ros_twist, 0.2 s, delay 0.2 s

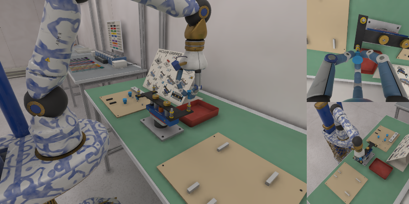R 490 -183 1048, 1 0 -100, 34 94 0, 18, tips 0 -18 146, 15 8 146, -15 8 146. Base. Camera 92 -544 1269, 49 75 -44, 83 -56 -1

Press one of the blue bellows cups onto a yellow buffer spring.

twist: {linear: {x: 0.000, y: -0.001, z: -0.025}, angular: {x: 0.00, y: 0.00, z: 0.00}}
gripper: {position: 0.003}
thumb: {thumb_x: 0.000, thumb_y: 0.000, thumb_z: 0.000}
index: {index_x: 0.000, index_y: 0.000, index_z: 0.000}
middle: {middle_x: 0.000, middle_y: 0.000, middle_z: 0.000}
cmd_vel: {linear: {x: 0.000, y: 0.000}, angular: {z: 0.00}}
